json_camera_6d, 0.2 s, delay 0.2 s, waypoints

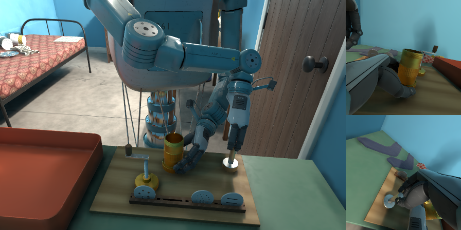R 172 79 649, -4 86 50, -29 47 -83, 14, tips 16 30 125, 21 60 125, 4 58 126. L 4 133 689, -80 60 -3, -27 -31 91, 59, tips 18 -14 125, 21 -91 125, 4 -85 127. Base. Camera 490, 3 -86 -51
{"right": {"position": [0.172, 0.079, 0.649], "rotation": [0.956, 0.176, -0.233, -0.290, 0.474, -0.831], "gripper": 0.014, "thumb": [0.016, 0.030, 0.125], "index": [0.021, 0.060, 0.125], "middle": [0.004, 0.058, 0.126]}, "left": {"position": [0.004, 0.133, 0.689], "rotation": [-0.539, -0.739, -0.404, -0.265, -0.306, 0.914], "gripper": 0.059, "thumb": [0.018, -0.014, 0.125], "index": [0.021, -0.091, 0.125], "middle": [0.004, -0.085, 0.127]}, "base": [0.000, 0.000, 0.000]}

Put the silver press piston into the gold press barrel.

{"right": {"position": [0.173, 0.070, 0.644], "rotation": [0.954, 0.176, -0.244, -0.299, 0.472, -0.829], "gripper": 0.000, "thumb": [0.017, 0.049, 0.120], "index": [0.020, 0.049, 0.122], "middle": [0.004, 0.056, 0.123]}, "left": {"position": [0.005, 0.132, 0.689], "rotation": [-0.539, -0.737, -0.407, -0.266, -0.310, 0.913], "gripper": 0.044, "thumb": [0.018, -0.030, 0.123], "index": [0.021, -0.092, 0.125], "middle": [0.004, -0.071, 0.125]}, "base": [0.000, 0.000, 0.001]}
